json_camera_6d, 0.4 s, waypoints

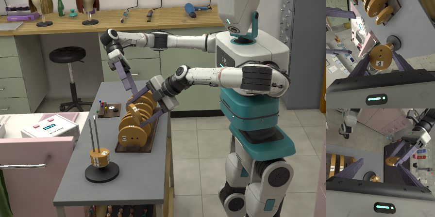R -122 -68 1718, 39 88 -28, -19 -22 -96, 128. L -99 19 1612, -69 51 51, 53 84 -12, 84. Base. Camera 994, -6 -89 -45
{"right": {"position": [-0.122, -0.068, 1.718], "rotation": [0.901, -0.427, -0.079, -0.190, -0.224, -0.956], "gripper": 0.128}, "left": {"position": [-0.099, 0.019, 1.612], "rotation": [0.486, -0.192, 0.852, 0.533, 0.838, -0.115], "gripper": 0.084}, "base": [0.000, 0.000, 0.000]}

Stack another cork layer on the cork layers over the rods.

{"right": {"position": [-0.117, -0.079, 1.803], "rotation": [0.839, -0.354, -0.412, -0.435, 0.016, -0.900], "gripper": 0.128}, "left": {"position": [-0.178, -0.010, 1.608], "rotation": [0.261, -0.323, 0.910, 0.701, 0.711, 0.051], "gripper": 0.072}, "base": [0.000, 0.000, 0.000]}
